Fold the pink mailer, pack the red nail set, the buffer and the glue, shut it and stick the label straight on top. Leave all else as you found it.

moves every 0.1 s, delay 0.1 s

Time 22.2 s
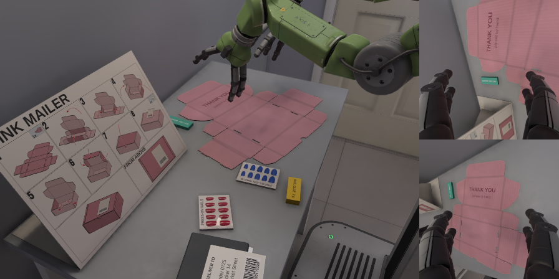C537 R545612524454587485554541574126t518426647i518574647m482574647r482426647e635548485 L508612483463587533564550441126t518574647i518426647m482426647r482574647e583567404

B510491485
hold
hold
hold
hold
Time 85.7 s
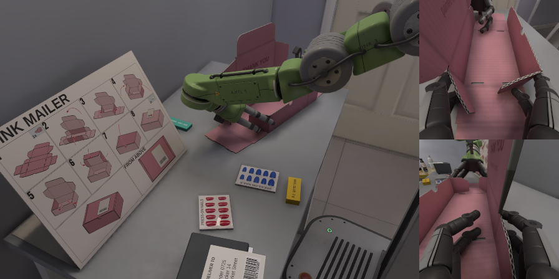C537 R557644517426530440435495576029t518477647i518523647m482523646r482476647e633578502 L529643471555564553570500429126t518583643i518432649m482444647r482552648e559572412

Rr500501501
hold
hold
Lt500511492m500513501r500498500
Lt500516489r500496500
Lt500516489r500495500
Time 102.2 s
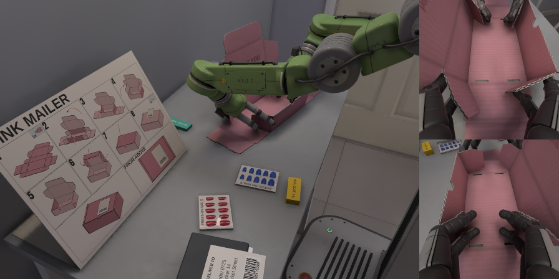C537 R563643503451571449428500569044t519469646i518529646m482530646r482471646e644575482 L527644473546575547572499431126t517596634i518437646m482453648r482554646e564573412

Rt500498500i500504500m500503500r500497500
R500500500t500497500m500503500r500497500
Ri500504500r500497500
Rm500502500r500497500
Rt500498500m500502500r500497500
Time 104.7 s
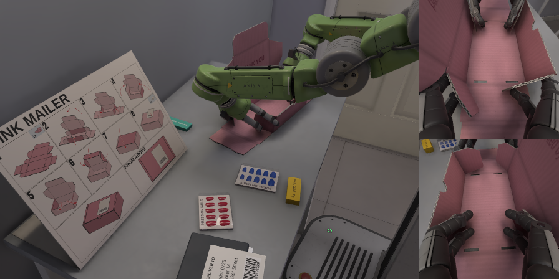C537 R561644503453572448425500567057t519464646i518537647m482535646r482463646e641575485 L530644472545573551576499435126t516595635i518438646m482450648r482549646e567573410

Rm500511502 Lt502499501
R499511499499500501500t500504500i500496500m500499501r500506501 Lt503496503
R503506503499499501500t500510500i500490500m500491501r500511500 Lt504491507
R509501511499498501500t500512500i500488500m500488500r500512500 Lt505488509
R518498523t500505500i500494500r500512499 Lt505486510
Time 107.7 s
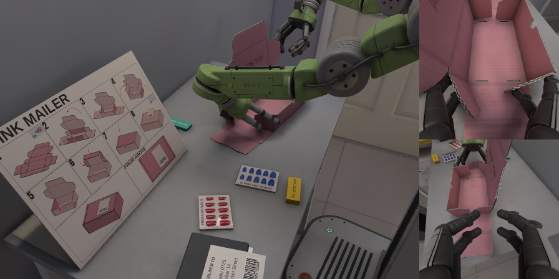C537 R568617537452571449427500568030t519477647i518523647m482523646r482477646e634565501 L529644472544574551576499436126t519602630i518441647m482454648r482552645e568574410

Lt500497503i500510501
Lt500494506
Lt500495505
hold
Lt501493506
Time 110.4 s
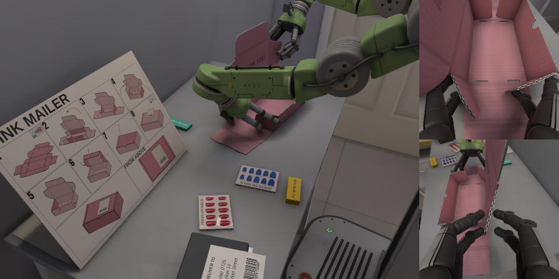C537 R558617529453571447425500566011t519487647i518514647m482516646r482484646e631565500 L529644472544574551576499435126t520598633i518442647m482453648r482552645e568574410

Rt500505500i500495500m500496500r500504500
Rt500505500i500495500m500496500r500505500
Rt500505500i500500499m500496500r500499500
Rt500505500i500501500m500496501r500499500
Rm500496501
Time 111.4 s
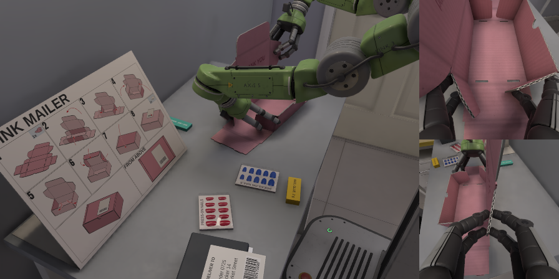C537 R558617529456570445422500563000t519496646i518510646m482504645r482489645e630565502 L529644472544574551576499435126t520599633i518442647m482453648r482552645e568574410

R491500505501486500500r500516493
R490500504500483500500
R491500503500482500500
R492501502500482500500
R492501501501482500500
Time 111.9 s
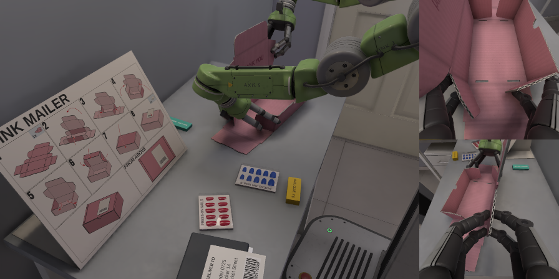C537 R554617532474570434407500537000t519497646i518510646m482504645r482490645e618559514 L529644473544574551577499436126t520599632i518442647m482454648r482552645e568574409

R492501501501482500500
R492501500501482500500
R493500499501484500500
R495500499501488499500
R497501499501493499500
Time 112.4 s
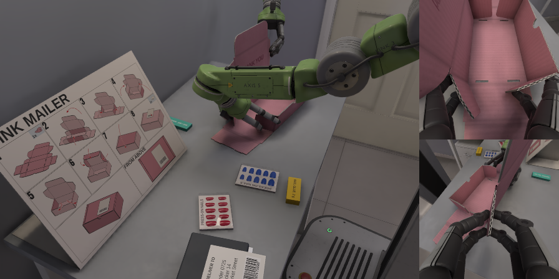C537 R552617532495570429400500508000t519497646i518510646m482504645r482490645e606553522 L529644473544573552577499436126t519599632i518442647m482454648r482552645e568574409

hold
hold
R500501499501504500500t500511494i500483492m500487493r500514493
R502501499501509500500t500505497i500492497m500494497r500506497e514511492
R505501499500514500500t500499500i500500501m500501500r500499500
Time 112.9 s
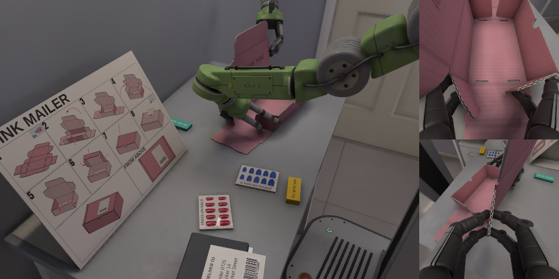C537 R552617532492571430401500511000t519496646i518510646m482504645r482489645e607554522 L529644473544573552577499436126t519599632i518442647m482454648r482552645e568574409

R507501499500517500500i500501500
R507501499501518500500t500499500i500502500m500502500r500499500
R508500500500518500500t500499500i500502500m500502500r500499500
R509500503500518500500t500497500i500504500m500504500r500497500
R512500508500516500500t500488500i500510500m500511501r500490500
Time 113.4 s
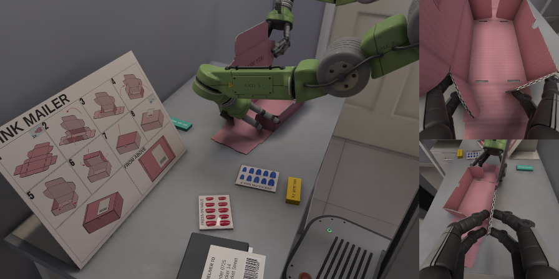C537 R555617533470571436410500543004t519493646i518513646m482507645r482487646e621560513 L529644473544574552577499436126t520599633i518442647m482454648r482552645e568574409

R518501517500513500500t500484500i500513500m500515501r500487500
R523502524501508501500i500509500r500490500
R521505520503500503500i500503500m500508501r500496501
R515507511505492505500r500501500
R511508503506488506500r500502500
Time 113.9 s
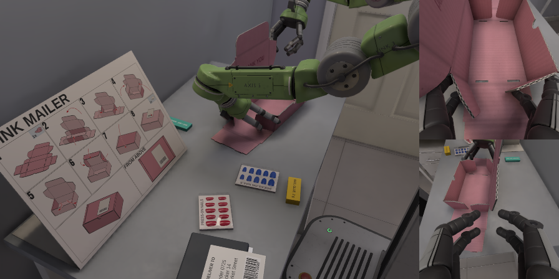C537 R565618542461572442413494550030t519477646i518523646m482522646r482475646e627562512 L529644473544574552577499436126t520599633i518442647m482454648r482552645e568574409

R511509499507485506500r500502500
R510509498508484506500
R510509498508485506500
R510509498507485506500
R510509498507484507500
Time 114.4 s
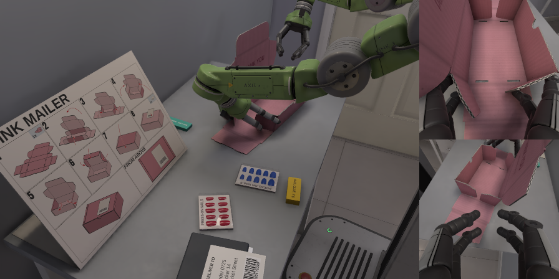C537 R572623541469576442405478522030t519477646i518523646m482522647r482477646e628565510 L529644473544574552577499436126t520599633i518442647m482454648r482552645e568574409

R510509498508484507500
R510509498508485506500
R510509498507485506500
R510509498507485507500
R510509498507485507500
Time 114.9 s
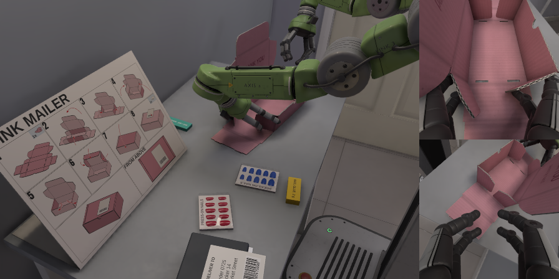C537 R577628540475580446407464490030t519477646i518523646m482522647r482477646e630569507 L529644473544574552577499436126t520599633i518442647m482454648r482552645e568574409

R510510498507485506500
R510509499508485506500
R510509498508484507500
R510509498507485507500
R510509498507485506500
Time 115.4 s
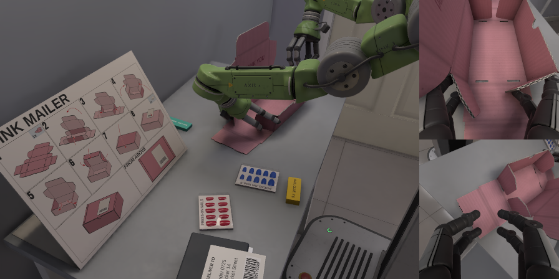C537 R583633538480585451420457459030t519477646i518523646m482522647r482477646e633573502 L529644473544574552577499436126t520599633i518442647m482454648r482552645e568574409

R510509498508485506500
R510509498508485507500
R511509498507485507500
R510509498507485506500
R510509498507484506500
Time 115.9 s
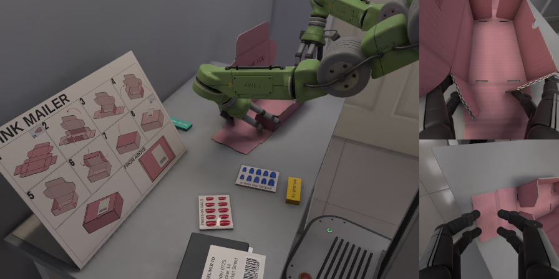C537 R589638537482589458441456432030t519477646i518523646m482522647r482477646e637578496 L530644473544574552577499436126t520599633i518442647m482454648r482552645e568574409

R510509498507485506500
R508507498506488505500
R506505499504492504500
R502503500502496502500
Re502506498
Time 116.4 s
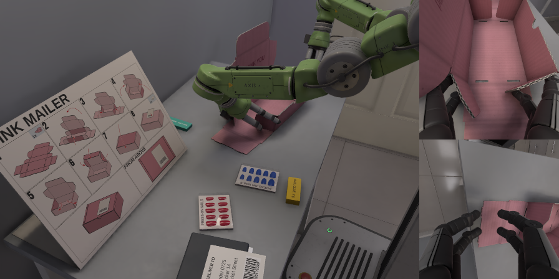C537 R593641537482591463459459418030t519477646i518523646m482522647r482477646e639581492 L530644473544574552577499436126t520598633i518442647m482454648r482552645e568574409

hold
R500500500500500500500
hold
R499501500
R499505500
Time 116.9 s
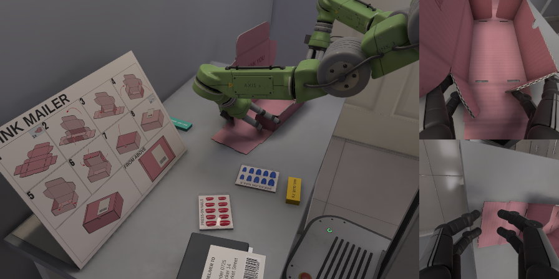C537 R593641537482591463460459418030t519477646i518523646m482522647r482477646e640581491 L530644473544574552577499436126t520598633i518442647m482454648r482552645e568574409

R498509500
R498512500
R497512499500499500500
R496509496
R495505494500500500500
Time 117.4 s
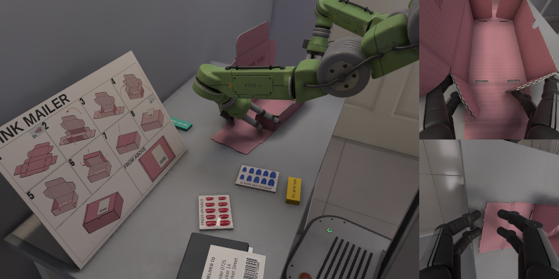C537 R592646536482591464460460418028t519479645i518523646m482522647r482478646e639582492 L530644473544574552577499436126t520598633i518442647m482454648r482552645e568574409

R496504493
R496504494t500496502r500498501
R497503495497500501500
R498502496494500503500t499496502
R499501498489500505500r500501501
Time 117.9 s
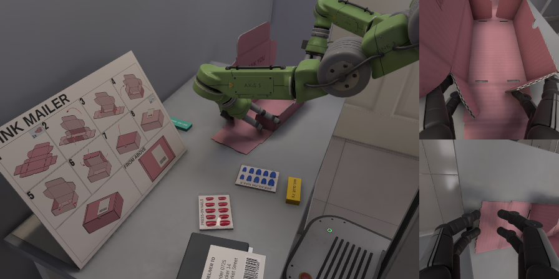C537 R591645535481590462460457419030t519477647i518523646m482522647r482474646e639582492 L530644472544574552577499436126t520598633i518442647m482453648r482552645e568574410

R499499499485500506500r500502501
R499497500483499507500r500504501
R499495500483499508500r500506500
R498492498487500506500t501501499r500509499
R496490496491499504500t501502499r500512498
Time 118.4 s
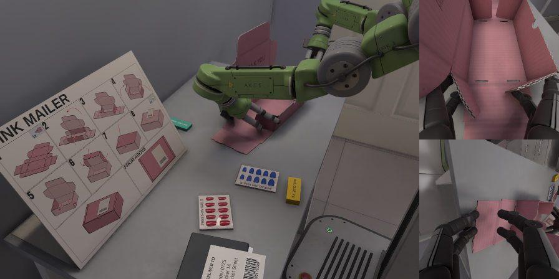C537 R591642535471575441467434433032t518475647i518523646m482522647r482467649e637579502 L530644473544574551577499436126t520598633i518443647m482453648r482552645e568574409

R494487492r500515497
R492486489r500519496
R491488487r500523495
R491490487r500527495
R492496488r500529494
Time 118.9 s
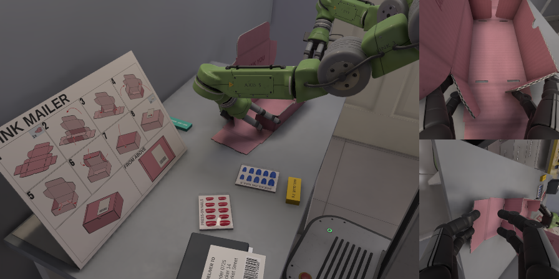C537 R589634533470574440467433434030t519477647i518523646m482522647r482468647e637576501 L530644473544574551577499436126t520598633i518443647m482453648r482552645e568574409

Rr500527494
Rt500499500i500496499m500495498r500508498
Rt500498500i500500501m500501500r500496502
Ri500501500r500489504
Rt500498501r500492504
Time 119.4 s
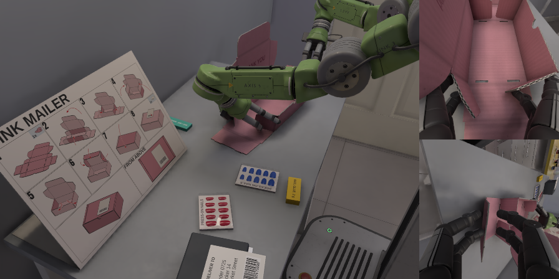C537 R588634531470572438469431435028t519478646i518522647m482522646r482479645e636576500 L530644472544574552577499436126t520598633i518443647m482453648r482552645e568574409

Ri500501500r500495502
hold
hold
Rr500501500
R499501500500501500500t500504500i500496500m500496500r500502499
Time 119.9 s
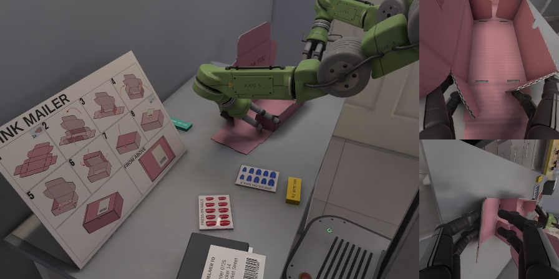C537 R588634531470572438469431435031t519477647i518523647m482523647r482474648e636576500 L530644472544574552577499436126t520598633i518443647m482453648r482552645e568574409

R498501500503504499500t500505500i500495500m500495500
R496502499506507498500t500505500i500495500m500495500r500503499
R494503498509511498500t500501500i500495500m500495500r500501500
R494504497511512497500i500495500m500495500
R495503497510511497500i500495500m500495500
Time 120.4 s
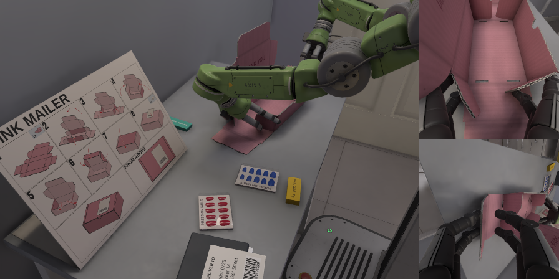C537 R586636531465580452456441432020t519480647i518517647m482516647r482476647e640579491 L530644472544574552577499436126t520598633i518443647m482453648r482552645e568574409

R496502498507508498500i500495500m500495500
R497502499i500495500m500495500
Ri500495500m500495500
R499501501500501500500i500495500m500495500
R499500500i500495500m500495500
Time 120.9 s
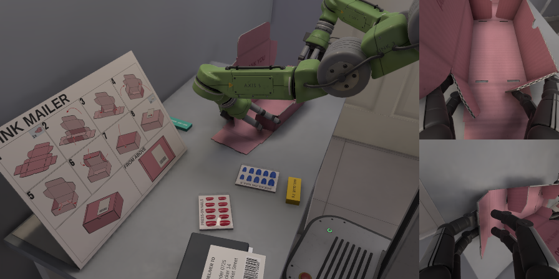C537 R585637530463584460450446432014t519480647i518510647m482509647r482476647e642580487 L530644472544574552577499436126t520598633i518443647m482453648r482552645e568574409

R499499499i500495500m500495500
R498495498502500499500t500505498i500495497m500495497r500507498
R496488496505500496500t500511496i500489494m500489494r500515495
R493482493507500494500t500515494i500484490m500484490r500521492
R491479489509501493500i500487493r500516494
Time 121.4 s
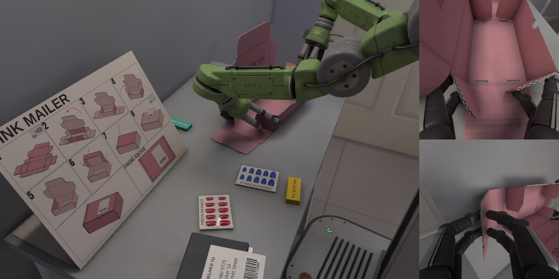C537 R583632528467588466447453429000t519486645i518500643m482500643r482485644e643579484 L530644472544574552577499436126t520599633i518443647m482453648r482552645e568574409

R489478487510501493500t500511496i500488494m500488494
R487481484509500492500r500512496
R485484482509500492500
R484487481510501492500
R484490481509501493500
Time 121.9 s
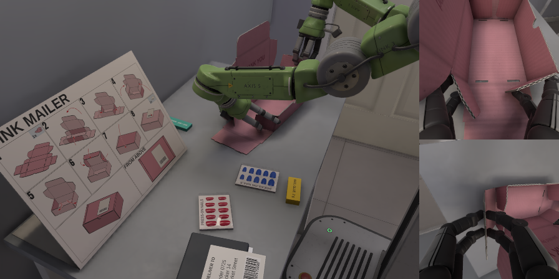C537 R577622520481597484441476423000t519486645i518500643m482500644r482486644e645577481 L530644472544573552577499436126t520599633i518443647m482453648r482552645e568574409

R487493485507501495500
R490495490505500496500
R494498495502500498500i500487493m500486492
hold
hold
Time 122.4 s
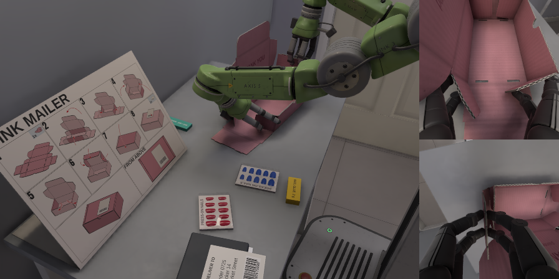C537 R573620515488599493439487422000t519486645i518500644m482501644r482486644e645576481 L530644472544573552577499436126t520599633i518443647m482453648r482552645e568574409

Rt500510496i500489493m500488493r500510496
Rt500504498i500495497m500494497r500504498
R499500501t500499500i500501500m500501500r500499500
Rt500499500
Rt500499500i500501500m500501500r500499500
hold
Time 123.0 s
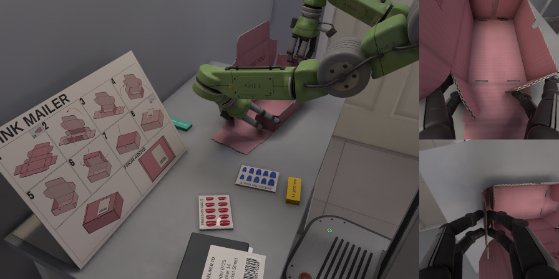C537 R573620515487599492439486422002t519484646i518502644m482502644r482484645e645576481 L530644472544573552577499436126t520599633i518443647m482453648r482552645e568574409

hold
R502502503498500501500
R505503507495500504500
R509505513491499507500
R512508517487499510500
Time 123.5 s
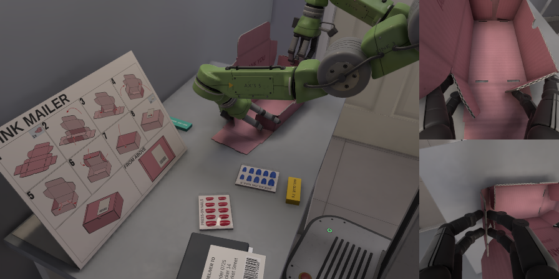C537 R575621518481597485441477423003t519483646i518502644m482502644r482484645e645576481 L530644473544574552577499436126t520598633i518443647m482453648r482552645e568574409

R514509519485499510500t500501499
R513508520485499510500
R511504521484500508500
R508500521483500506500
R507499521484500504500
